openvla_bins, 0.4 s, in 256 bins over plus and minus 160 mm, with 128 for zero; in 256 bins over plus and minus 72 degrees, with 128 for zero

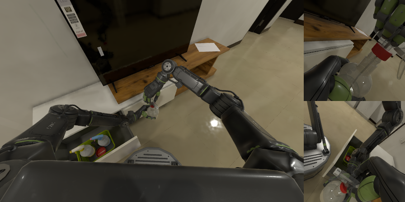R 4 5 615, -1 60 80, -85 42 -32, 14, tips 15 31 125, 21 60 127, 4 60 125, -13 60 122, -27 55 109. L 18 84 729, 94 26 23, -9 82 -57, 65, tips 14 -7 124, 20 -88 125, 3 -87 125, -12 -88 122, -27 -86 110. Base. Camera 1138, 0 -57 -82

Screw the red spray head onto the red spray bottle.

129 127 129 128 128 128 1 128 128 128 128 128 128 128 128 128 128 127 127 128 128 128 128 128 128 128 128 128 135 128 128 128 128 128 128 128 128 128 128 128 128 128 128 128 128 128 128
